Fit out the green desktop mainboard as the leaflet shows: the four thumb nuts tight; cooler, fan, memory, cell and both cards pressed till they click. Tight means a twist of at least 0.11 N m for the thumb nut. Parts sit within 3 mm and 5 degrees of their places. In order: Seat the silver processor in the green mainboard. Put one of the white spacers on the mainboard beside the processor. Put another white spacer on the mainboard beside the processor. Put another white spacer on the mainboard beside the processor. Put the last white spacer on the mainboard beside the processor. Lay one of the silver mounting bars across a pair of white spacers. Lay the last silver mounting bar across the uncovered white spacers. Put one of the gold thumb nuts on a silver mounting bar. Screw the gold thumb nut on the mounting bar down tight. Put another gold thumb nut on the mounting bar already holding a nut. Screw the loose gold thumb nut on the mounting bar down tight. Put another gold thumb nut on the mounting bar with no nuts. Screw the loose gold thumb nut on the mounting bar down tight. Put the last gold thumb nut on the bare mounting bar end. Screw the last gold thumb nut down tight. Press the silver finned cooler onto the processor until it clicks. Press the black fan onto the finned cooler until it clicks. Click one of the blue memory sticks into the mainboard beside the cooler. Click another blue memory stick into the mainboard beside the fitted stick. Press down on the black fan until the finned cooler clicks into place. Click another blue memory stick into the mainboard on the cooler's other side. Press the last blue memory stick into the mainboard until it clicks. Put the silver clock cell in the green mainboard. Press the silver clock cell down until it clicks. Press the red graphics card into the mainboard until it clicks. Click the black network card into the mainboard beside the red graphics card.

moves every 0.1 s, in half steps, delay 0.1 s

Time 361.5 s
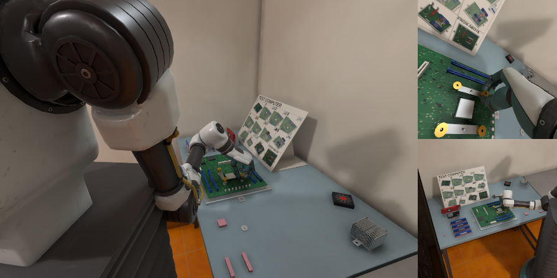C524 R528614407503600500599497489009t514535624i524559625m506559624r490542556l478542551e477576331

R500494500498608501500t502511497i499495499m500497499r500501500
R501494497498568501500t501503499i500498499m500499499r500500501
R500496496500516500500t500498500i500501500m500501500r500499500
R498498496500454500500t501496500i500504500m500503500
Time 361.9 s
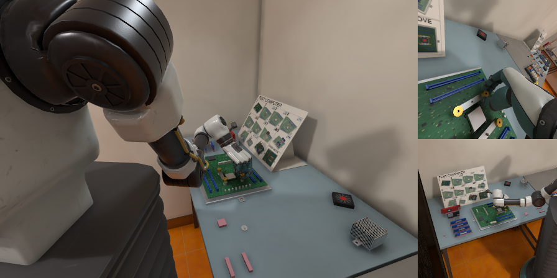C524 R528614408503600498576496435010t514534625i524558625m506559624r490543556l478542551e480566349

R496498497501410502500t501497500i500505500m500505500
R496498495498386501500i500503500
R498496496500382500500t500498500m500501500r500499502l500499501
R498498496502380499500i500501500m500500501r500499506l500498505
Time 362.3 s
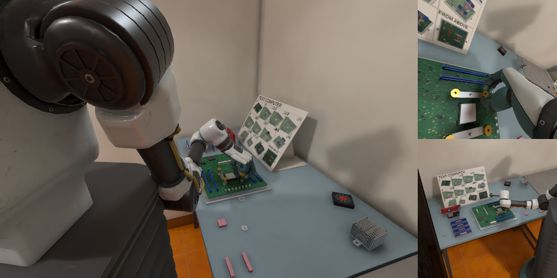C524 R528613407503600499599497488018t514530625i524563625m506564624r490542556l478542551e477573337

R499498498502380499500m501501501r500499504l500499504
R498498496502380499500i500501500r500500503l501498504
R499496498502382499500t501500500r500500502l501499504
R499496498503384501500l501499504
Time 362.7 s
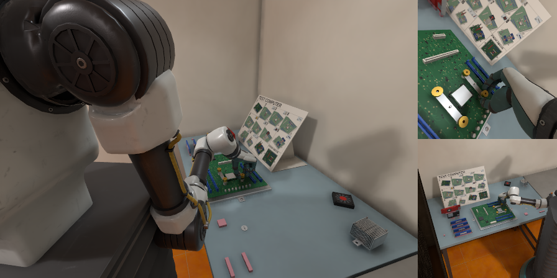C524 R528614407503600502578497562020t514529624i524564625m506564625r490541561l479539556e481580318

R498496501501388502500r500500502
R498498501501390502500r500500502
R498498501501392502500r500500502
R498498501501390502500r500500502l500500501
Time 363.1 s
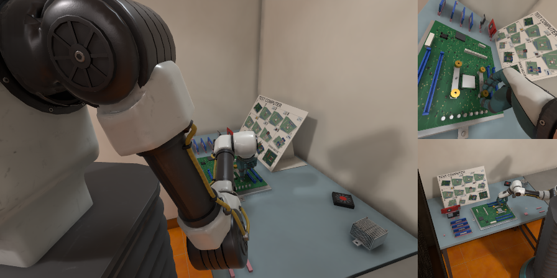C524 R528614407502600503515497599020t515529624i524564625m507564625r490541564l479539559e499578307

R498496501502386504500
R498494501500388504500
R500494500500388504500
R499494503499386503500
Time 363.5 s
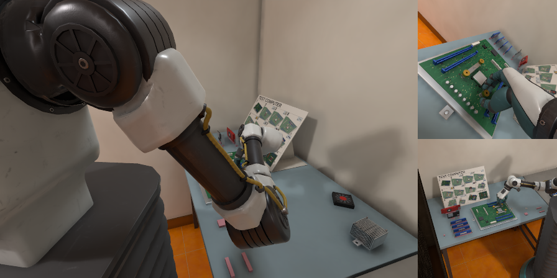C524 R528614407499600502444498583020t515529624i524564625m507564625r490541565l479539560e517570311

R499494503501382502500
R495492503502402504500
R494492501500446504500
hold
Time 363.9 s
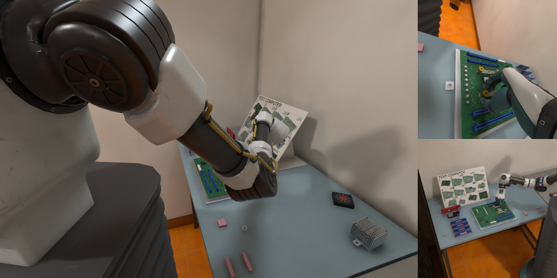C524 R529614407497600502404497528020t515529624i524564625m507564625r490541565l479539560e518562331

hold
R498496496
hold
hold
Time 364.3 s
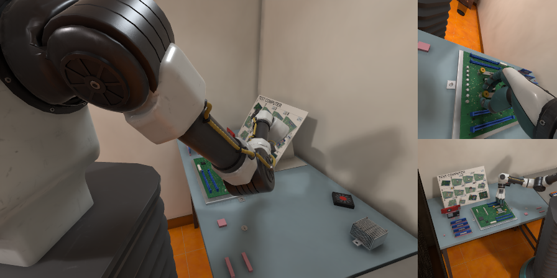C524 R529614407496600501403496526020t515529624i524564625m507564625r490541565l479539560e517561334

Rt500505500i500496500m500495500
R497496499500502500500
R497496499500504500500t500505500i500496500m500494500
R497496499500514500500t499500500i500495500m500494500
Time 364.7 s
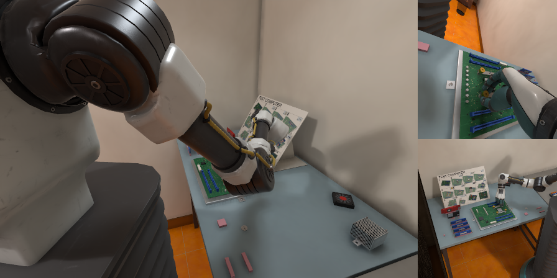C524 R528614407496600501404496526014t515532625i524561625m507561626r490541565l479539560e517561334

R499496498500548500500m500499499
R498498496499588498500t500504499i499500500m500498499
R497498495499610498500t501511497i499499499m499496498l500501499
R497496495502614499500t502515496i498495498m499492497r500500497l501500497
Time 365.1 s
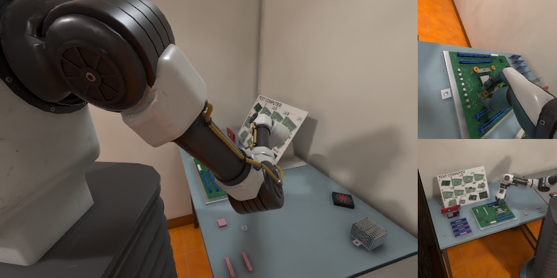C524 R528614407498600501421497561012t515533625i524559626m507560626r490541565l479539560e519565325

R496496497502612499500t502516495i499492497m499490496l501500497
R496496500502608499500t502514495i499491497r500500497l501500497
R494496501502608499500r500500497l500500497
R496496500502608499500i498492497
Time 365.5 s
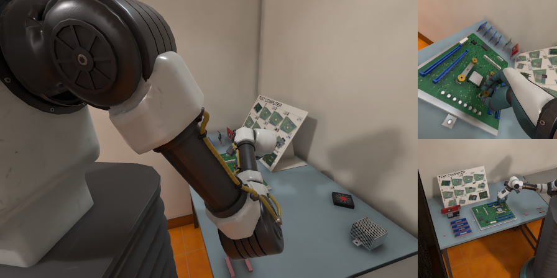C524 R528614407499600503483497598008t515535624i524558625m506558626r491540562l479539556e513572307

R496496500501610497500m500491496r499500497l500500498
R496496502499610498500r499500497l500501498
R496496502499614498500
R496496502499618498500
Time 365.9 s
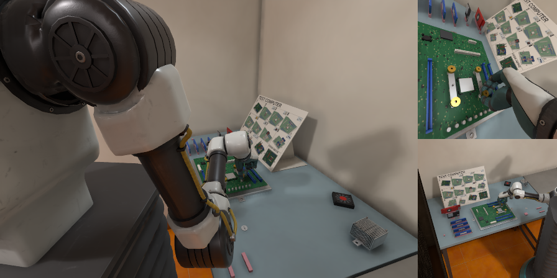C524 R528614407501600503553497585008t515535624i524558625m506558626r490540559l479540553e493579308

R496496502499618498500t501515495r500501498l500501498
R498494501499618498500
R498494501497618499500
R498494501497620499500i498493498r500502499l500501499
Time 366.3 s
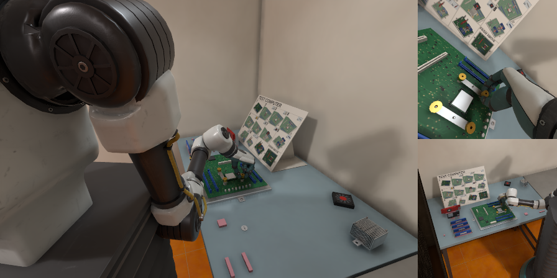C524 R528614407502600502597498523008t515535624i524558625m506558626r490541557l478541551e478579323

R498494501497618499500
R498494501499618498500
R500494500497598499500t501508498i499496499m500495498
R499494498497554499500t500501500i500499500m500499500r500499500
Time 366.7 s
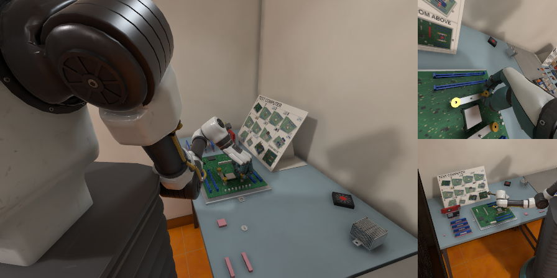C524 R528614408503600499584497446009t514535624i524558625m506558626r490543556l478542551e478570343

R499496498500496500500t500498500i500502500m500502500
R496496497501438502500t501497500i500505500m500504500
R496496497501400502500t501496499i500505499m500505499
R496496495500384500500i500503500
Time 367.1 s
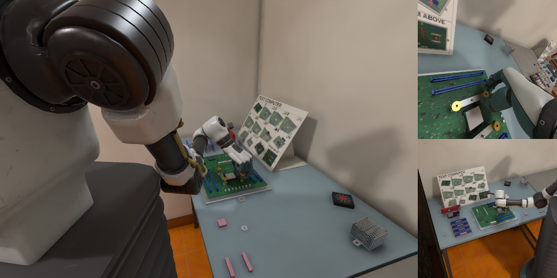C524 R528614408502600499590497456015t514531624i524561625m507561626r490542556l478542550e479568345

R498498496501382497500t500499500i500502500m500503500r500499502l501499502
R499498498502380499500r500499503l500499503
R499498498502380499500r500499507l501498506
R499496498502382499500l500500504
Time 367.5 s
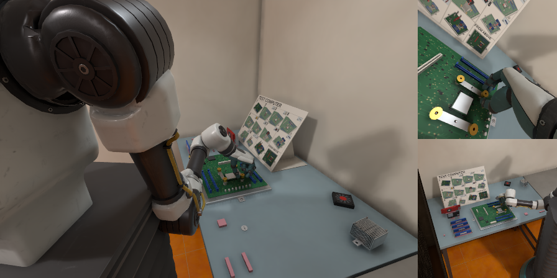C524 R528614407503600501594497533020t514529624i524564625m507565626r490541558l478541553e477578325

R499498498502382499500r500499504l500500502
R499496498503388501500t501500500r500500502l500500502
R499498498501388502500r500500502
R498498501501390502500r500500502
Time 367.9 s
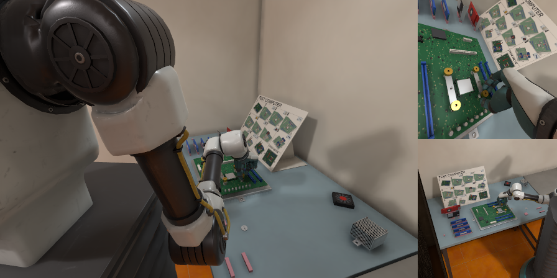C524 R528614407502600503545497589020t515530624i524564625m507565626r490540564l478540557e490580310

R498496501501390502500r500500502l500500502
R498496501502392504500
R500496500499388503500l501500501
R501496502499388503500l501499501
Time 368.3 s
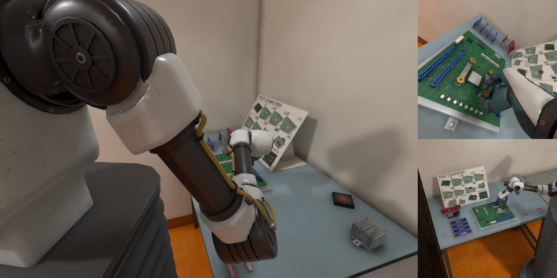C524 R528614407500600503473497596020t515530624i524564625m507565626r490540566l478540559e510573306

R499494503500388504500
R499494503500384504500
R498494501501384502500
R496494502501416502500
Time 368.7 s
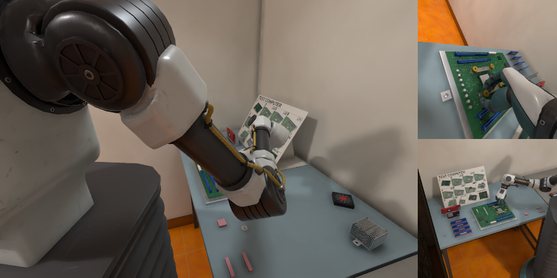C524 R529614407498600502414497551020t515530624i524564625m507565626r490540566l479539560e519566322

R496494500499458503500
hold
hold
hold
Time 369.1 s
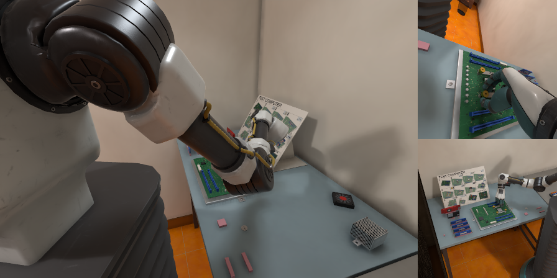C524 R528614407497600501403496525020t515530624i524564625m507565626r490540566l479539560e517561334

hold
R497496499500502500500t500503500i500497500m500496500
R497496499t500505500i500496500m500494500
R497496499500504500500i500496500m500494499
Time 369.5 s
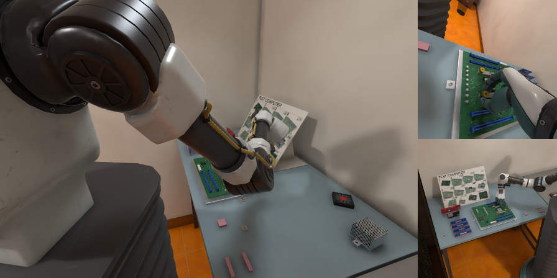C524 R528614407496600501403496526017t515531624i524563625m507563626r490540566l479539560e517561335

R497496499500514500500t499500500i500496500m500494499
R499496498500550500500i500496500m500499500
R498498496499588498500t500502500i500499500
R497498495500610500500t501509498i499498499m499497499r500500499l500500499
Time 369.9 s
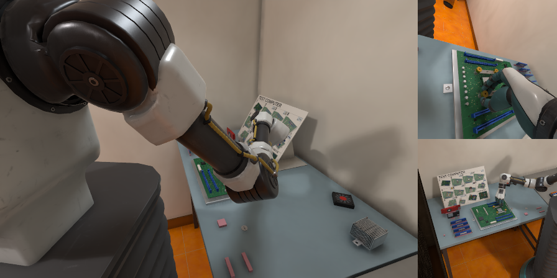C524 R529614408497600501411497546013t515531625i524559626m507559626r490540566l479539560e518563330

R496496495502612499500t501513496i499495498m499494497r500500497l500500497
R496496497502610499500t502516494i499493497m499492496l501500497
R496496500502608499500t502514495m500491496r500500497
R496496500502608499500i498492497r500500497l501501497
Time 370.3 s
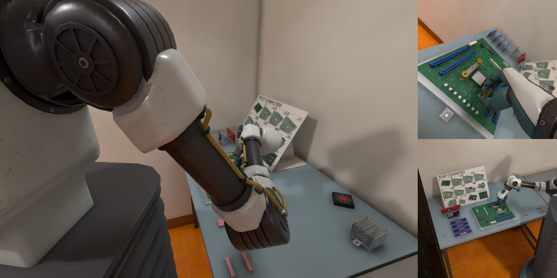C524 R528614407499600502465497594008t515536624i524559625m506559625r490540563l479539557e516570310

R496494502502608499500r500500497
R496494502499608498500r500500497l500500498
R496496502499612498500r500500497l500500498
R496496502499614498500
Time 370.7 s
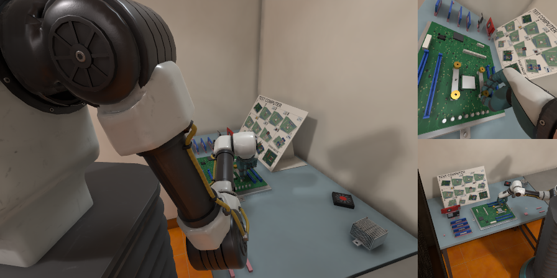C524 R528614407500600503536497593009t515535624i524559625m506558625r491540560l479539554e498578307

R496494502499616498500
R496494502499618498500t501514496r499501498l500501498
R496494502498618496500
R498494501496618497500
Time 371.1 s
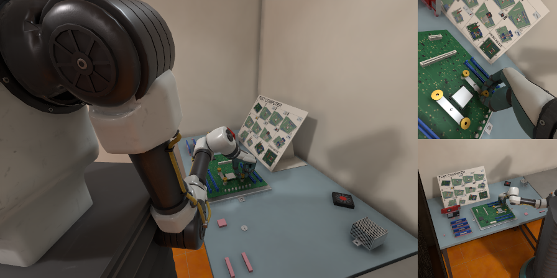C524 R528614407502600502591498541009t515535624i524559625m506558625r490540558l479540552e480579318

R498494501497618499500r500502499l500501499
R498494501497620499500
R498494501497618499500
R498494501497598499500t500508497i499496499m500496498
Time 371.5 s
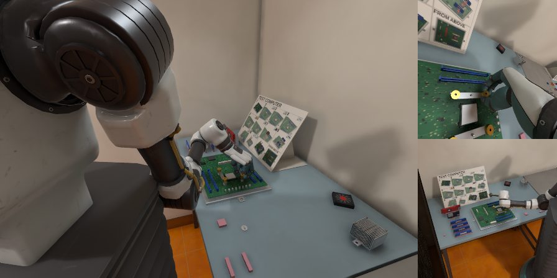C524 R528614408503600499593497464009t515535624i524558625m506558625r490542556l478541551e477573338

R499494498497554499500t500501500i500499500m500499500r500499500
R497494499500496500500t501498500i500502500m500502500
R496496497500438500500t501496500i500504500m500504500
R496496497500400500500t501496500i500505500
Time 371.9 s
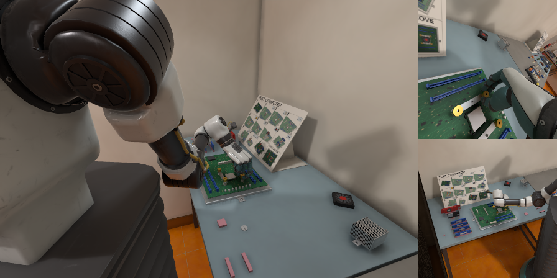C524 R528614408503600498581497442013t514533625i524560625m506560626r490541556l478541551e480566348

R497498495500384500500i500503500m500502500
R498496496500382500500m500502500r500500502l500499501
R498498496500382500500r500499504l500499504
R499496498502382499500i500501501l500499503
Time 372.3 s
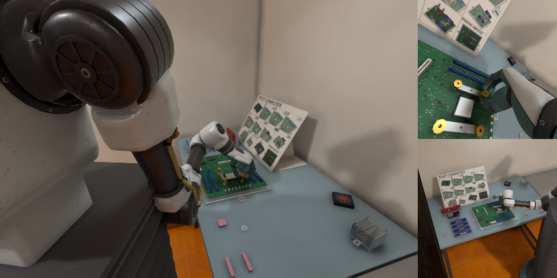C524 R528614407503600500599497514019t515529625i524563625m506564626r490541557l478541551e477576330

R499498498502380499500r500499506l501499505
R499496498502384499500i500501500l500500503
R499498498503386501500r500500504l500500503
R499498498501390502500
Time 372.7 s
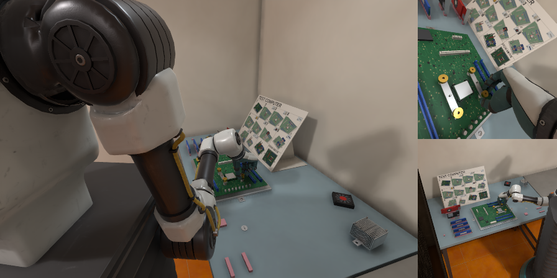C524 R528614407503600502560497580020t515529625i524564626m506564626r490540564l478540557e485580313

R498498501501392502500r500500502l500500502
R498496501501390502500
R498496501501390502500l501500501
R500496500499388503500l501499501
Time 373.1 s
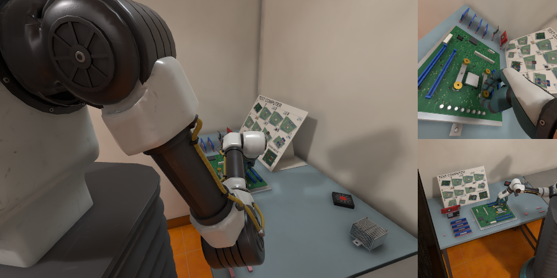C524 R528614407501600503491497600021t515529625i524565625m506564626r490540566l478540559e505576306

R501496502500388504500
R501496502500386504500
R501496502499384503500
R498494501499384503500
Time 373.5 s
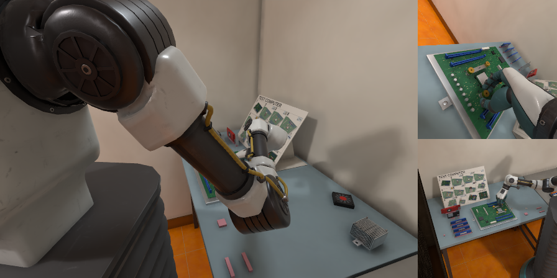C524 R529614407498600502425497566021t515529625i524565625m506564626r490540566l479539560e519567316

R496492502499418503500
R496492500499460503500
hold
hold
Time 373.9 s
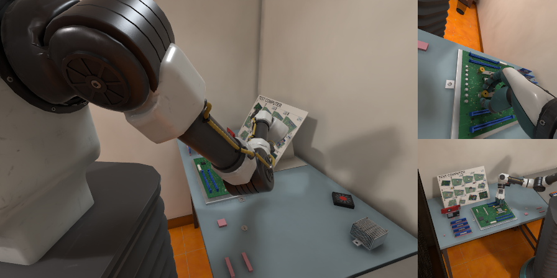C524 R528614408497600501403497526021t515529625i524565625m506564626r490540566l479539560e517561334

hold
hold
Rt500504500i500497500m500496500
R496496500500502500500t500506500i500495500m500494500
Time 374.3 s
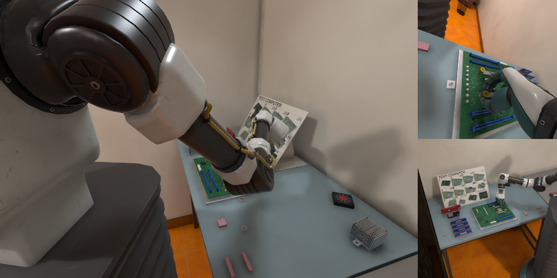C524 R529614407497600501403496526020t515529625i524565625m506564626r490540566l479539560e517561335

R497496499500504500500i500495500m500494500
R496496497500514500500t500501500i500495500m500494500
R498498496500548500500i500495500m500499499
R498498496500588500500t500505499i500499500m500497499
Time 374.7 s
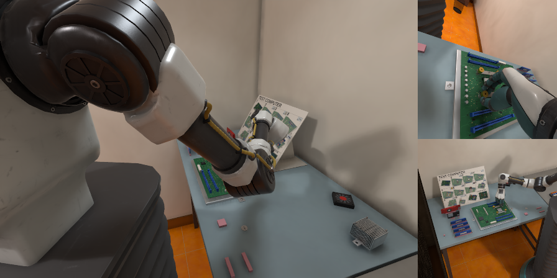C524 R528614408497600501405496532013t515531625i524559626m506558626r490540566l479539560e517562334

R497498495500608500500t501512497i499498499m500496498r500501498l500500499
R497496495502614499500t502517495i498495498m499492497r500500497l500500497
R495496498502610499500t503517495i498492497m499491496r500500497l501500497
R494496501502610499500t503515495r500500497
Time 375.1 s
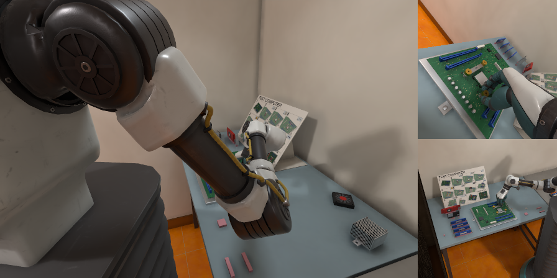C524 R529614407498600502449497586009t514535624i524559626m506559626r490540564l479539558e518568314

R494496501502608499500r500500497l501501498
R496496500502610499500r500500497l500500498
R496496500500608500500m500491496r500500497l500500498
R496496502499612498500r500500497l500500498
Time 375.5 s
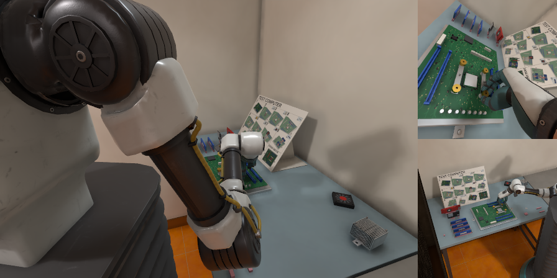C524 R528614407500600504519497598008t515535624i524559625m506558626r491540560l479539555e504576306

R496496502499614498500
R496496502499616498500r500501498l500501498
R496496502499618498500
R496496502497618499500
